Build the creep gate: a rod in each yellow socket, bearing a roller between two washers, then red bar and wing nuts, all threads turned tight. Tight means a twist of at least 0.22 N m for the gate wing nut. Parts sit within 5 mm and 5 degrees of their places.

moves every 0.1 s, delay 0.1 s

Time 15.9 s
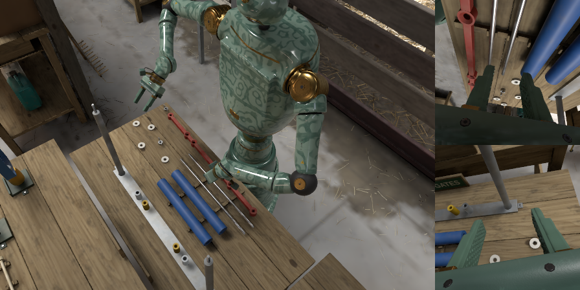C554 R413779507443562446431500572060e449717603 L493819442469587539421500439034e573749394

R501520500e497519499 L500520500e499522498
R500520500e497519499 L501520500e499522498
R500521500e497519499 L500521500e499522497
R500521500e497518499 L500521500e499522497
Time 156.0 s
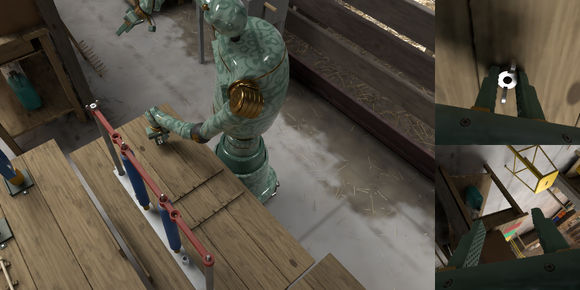C554 R394728573426567495471460413060e463704641 L426859516500600500410500457022e484787477

L500479500
L501467499
L501456499
L500452499e501501501
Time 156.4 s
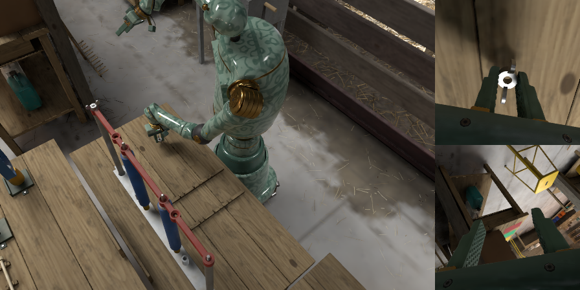C554 R394728573426567495471460413060e463704641 L426851516500600500410500457022e486788476

L500459500e496498498
L500473500e495497499
L500487500
L500495500
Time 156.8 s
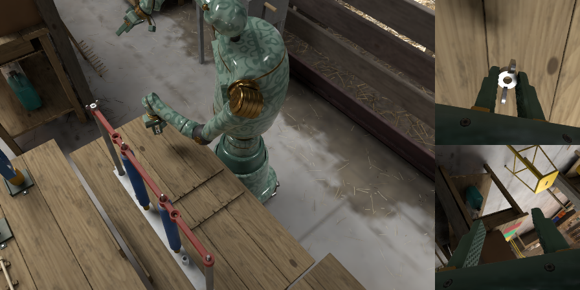C554 R394728573426567495471460413060e463704641 L426836516500600500410500457022e486788476

hold
hold
hold
Le494498491
Le490497485
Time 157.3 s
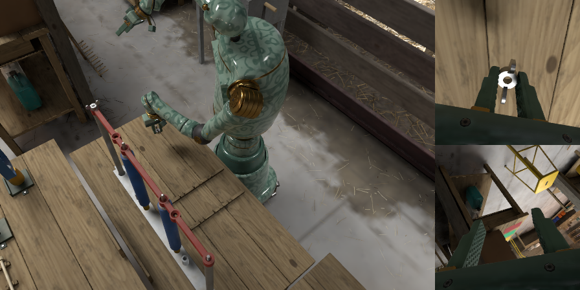C554 R394728573426567495471460413060e463704641 L426834516500600500410500457022e486788476

hold
hold
hold
B500501502
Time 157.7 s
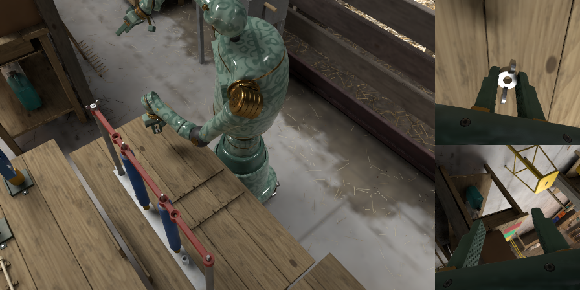C554 R394728573426567495471460413060e463704641 L426834516500600500410500457022e483787472

B498506512
B495514529
B492523547
B489529559
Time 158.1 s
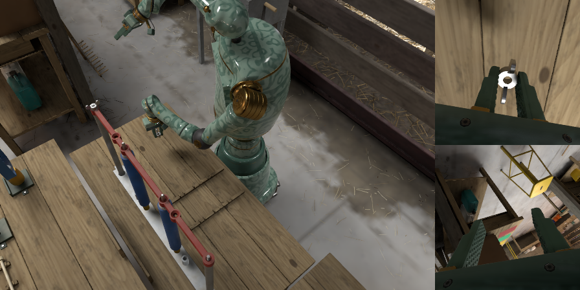C554 R393728562426567490476460412060e460704636 L428834507500600500412500452022e486787468

B488531563
B489529559
B492524547
B495516531
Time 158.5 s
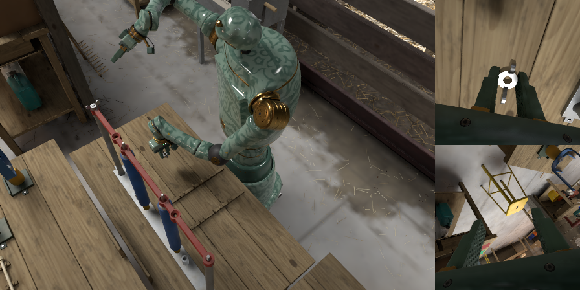C554 R396728525429567478491461408060e448704610 L439834476500600500422500438022e503787449

hold
hold
hold
hold
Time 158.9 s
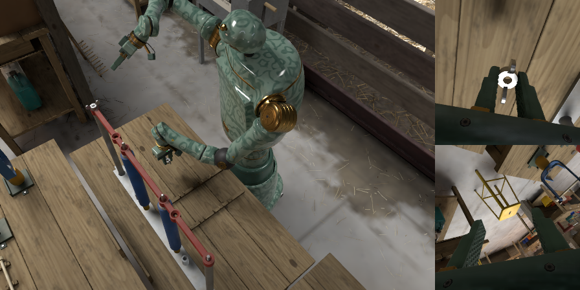C554 R396728518430567475494460408060e446704601 L442834471500600500424500435022e509787444

hold
hold
hold
hold
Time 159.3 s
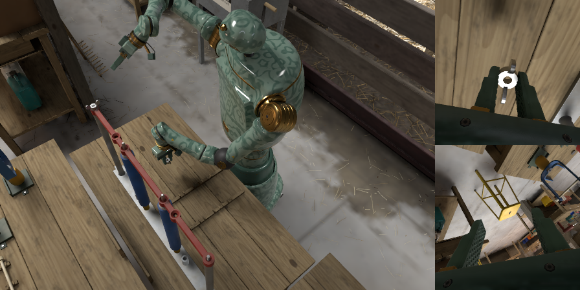C554 R397728517430567475495460408060e446704601 L442834471500600500424500435022e509787444

hold
L504494493
L508488486500499500500
L514478473500498500500
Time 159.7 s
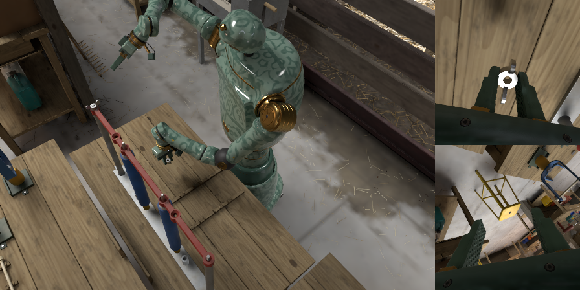C554 R396728518430567475495460408060e446704601 L443833469500600500424500435022e510788444

L519470462500497500500
L521466458500497499500e516508489
L520467459499497499500e507499460
L518467458499497500500e499482420
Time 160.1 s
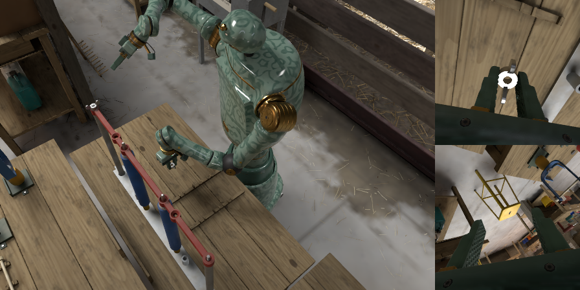C554 R397728518430567475495460408060e446704601 L451821455499600501427500432022e517792440

L522464453e498463397
L526462450500497498500e503449401
L527461450501496498500e510442414
L526460451501496498500e517439427
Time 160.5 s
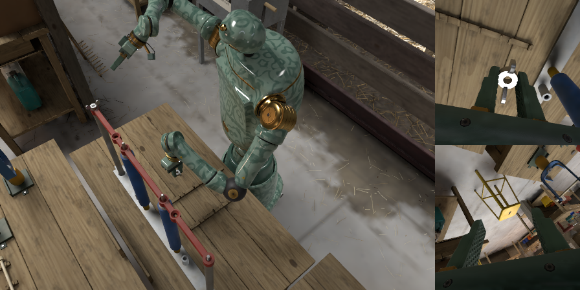C554 R397728517430567475495461408060e446704601 L460806436499600499429499429022e517779404

L526460450501496499500e524444442
L526459450500496499500e530453456
L526459450500497499500e533460465
L525460451500497499500e535463472
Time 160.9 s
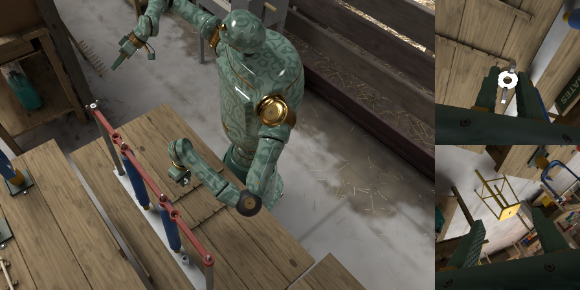C554 R397728517430567475495460408060e446704601 L470789416499600500433499426022e527758380

L525460451500496499500e536463477
L525459450500496499500e538459480
L525460450500496499500
L525459450
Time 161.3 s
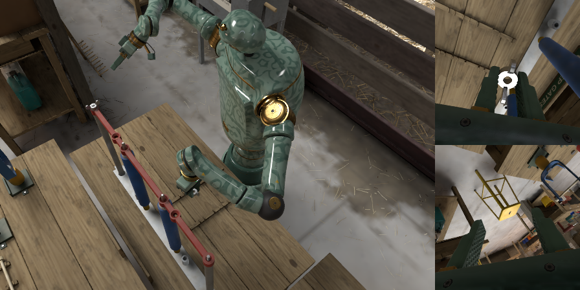C554 R397728517430567475495460408060e446704601 L481773395500600500437500423022e542742369

L525459451500497500500e534466494
L525459451500496500500e531468497
L525460451499496500500e527470499
L525460451499496499500e522472500
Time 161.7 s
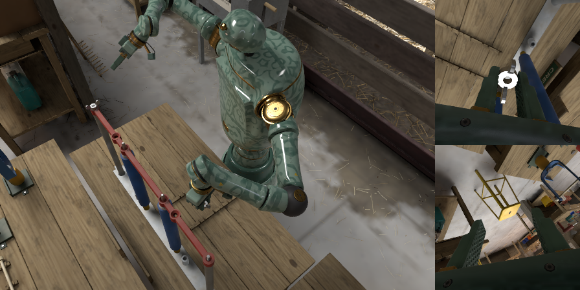C554 R397728518430567475495460408060e446703601 L491756375500600501440500420022e557728366

L525460451499496499500e518476501
Re501498500 L522463456500497500500e511480502
Re501499500 L517472465499498500500e506484502
Re500501500 L513478472499498500500e503483502
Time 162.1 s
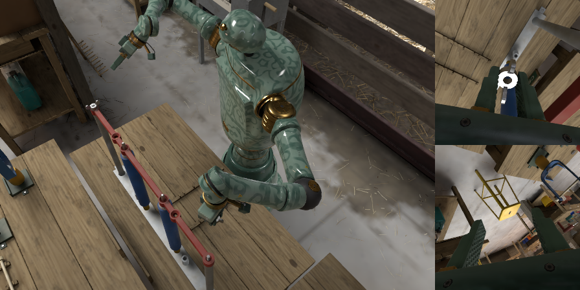C554 R397728518430567475495461408060e446703601 L501741356499600501444501417022e565718367

Re500501501 L510479474499498499500e502480503
L504480471e495477503
L496482468499499500500e486480502
L484488470e475481501
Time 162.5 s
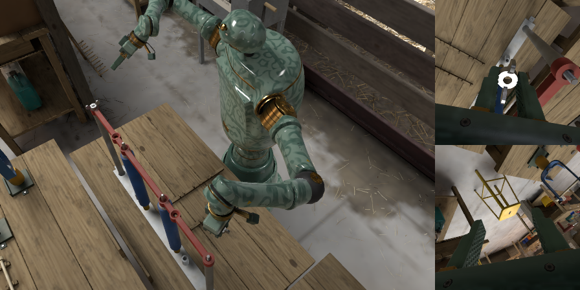C554 R397728518430567475495460408060e446704601 L504733344500600501446501416022e565710368

L476496475499499500500e469484501
L477499482e473488502
L484499489
L492499495
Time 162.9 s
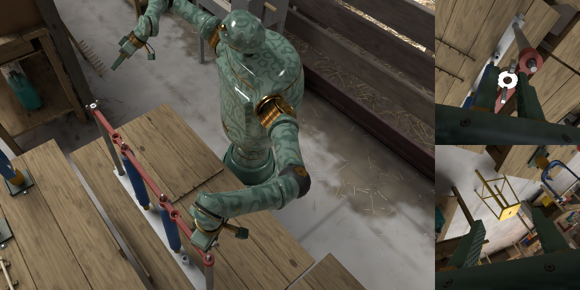C554 R396728517430567475495461408060e446704601 L496731335500600501447501415022e554703369

hold
hold
hold
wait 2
L500499501
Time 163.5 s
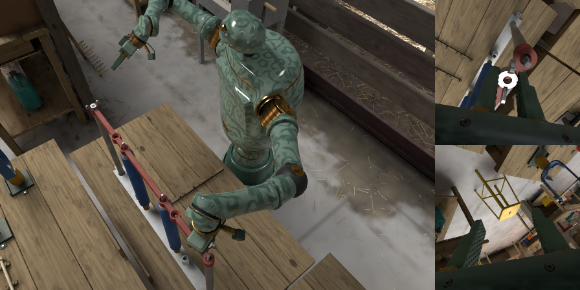C554 R397728517430567475495461408060e446704601 L494731334500600500447500415022e552703369

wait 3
L500500497
L500500494
L501501489
L501502485
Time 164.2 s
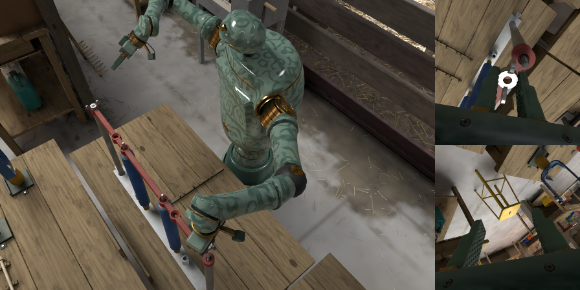C554 R397728517430567475495460408060e446704601 L494731333500600500447500415022e551703369

L501502486
L500500491499500499500
L501500496
hold
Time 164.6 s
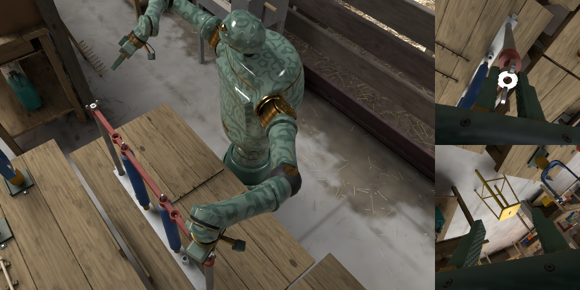C554 R397728517430567475495461408060e446704601 L494732327500600500447500415022e547703369

L501499500
hold
hold
L500502500
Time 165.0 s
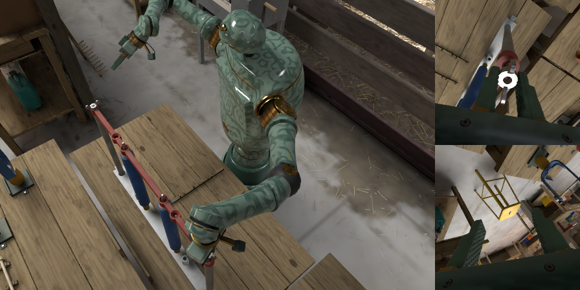C554 R397728517430567475495461408060e446704601 L494732327501600500447500415022e547703369

L500504500
L501505500
L501505500
L501505500
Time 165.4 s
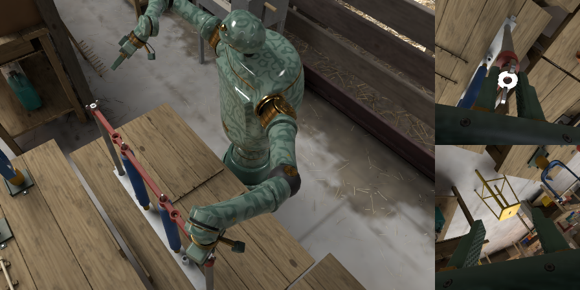C554 R397728517430567475495461408060e446704601 L494733327501600500447500415022e547704369

L500505500
L500504500
L501504501
hold
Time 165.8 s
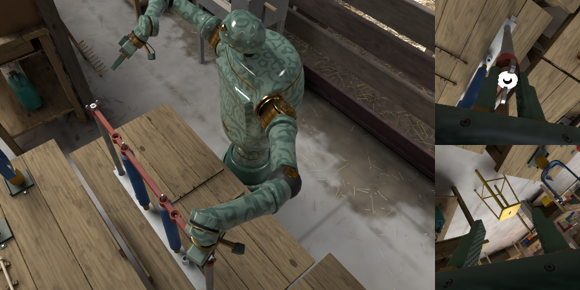C554 R397728517430567475495461408060e446704601 L494735327501600500447500415022e548705368

L500501501
hold
hold
L500500501501503500500
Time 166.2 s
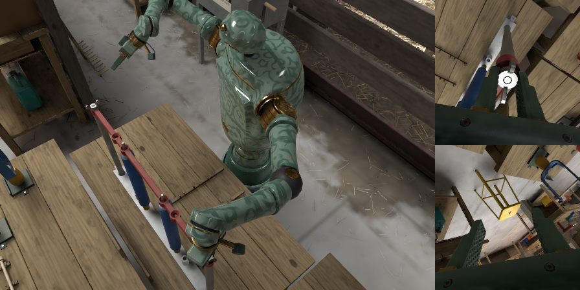C554 R397728517430567475495461408060e446704601 L494736327501600499447500415022e548705368

L500500501501521500500
L500500501501540500500
L500500500501551500500
L500500500501553500500
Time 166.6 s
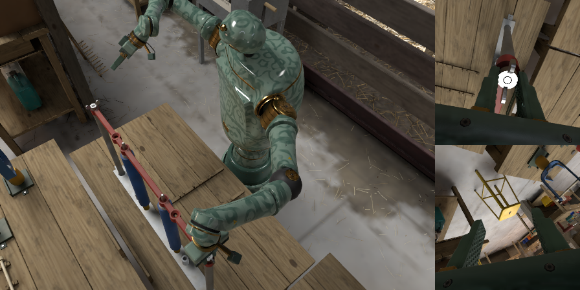C554 R397728517430567475495461408060e446704601 L495736327500600499419500441022e548707368

L500501500501553499500
L500501500501553499500
L500501500501553499500
L500501500501553499500
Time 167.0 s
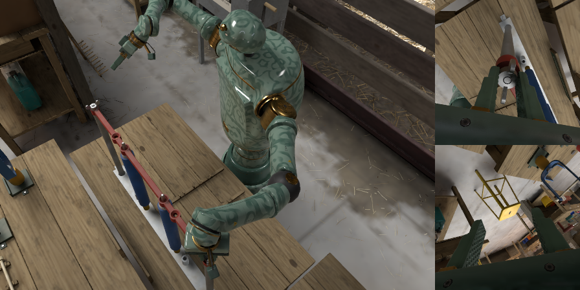C554 R397728518430567475495460408060e446704601 L495736327500600499401500513022e547710368

L499501500501553499500
L499501499501550499500
L499501499501532499500
L499501499500513499500
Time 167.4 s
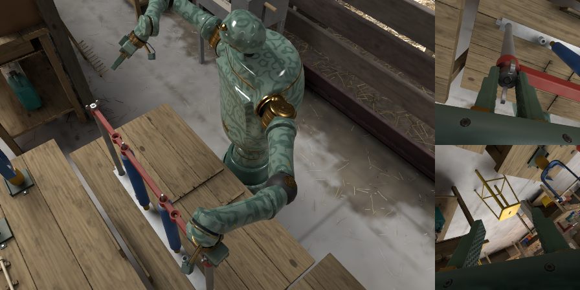C554 R397728518430567475495460408060e446704601 L495736327500600500433500574022e546712367

hold
L499501499500500500500
L500500500500500500539
hold
